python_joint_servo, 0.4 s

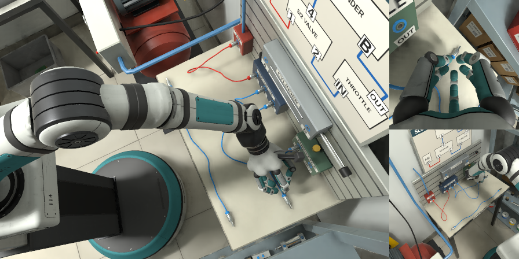R joints -3 64 80 110 -45 57, 722 -130 55, 24 -65 -72, -97 -12 -21, 24, tips 0 -21 147, 20 -6 147, 12 16 146, -12 16 146, -19 -6 147. Torso joints 780. Camera 594 -171 884, -8 31 -95, 96 -23 -16
arm.servo_j([-0.054, 1.123, 1.402, 1.927, -0.786, 0.991])
arm.gripper.move(0.024)
arm.move_thumb(0.000, -0.021, 0.147)
arm.move_index(0.020, -0.006, 0.147)
arm.move_middle(0.012, 0.016, 0.146)
arm.move_ring(-0.012, 0.016, 0.146)
arm.move_little(-0.019, -0.006, 0.147)
torso.move(0.780)

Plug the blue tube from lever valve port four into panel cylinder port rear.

arm.servo_j([-0.005, 1.197, 1.323, 1.903, -0.761, 0.970])
arm.move_index(0.019, -0.006, 0.146)
arm.move_middle(0.012, 0.016, 0.147)
arm.move_ring(-0.012, 0.016, 0.147)
arm.move_little(-0.020, -0.006, 0.147)
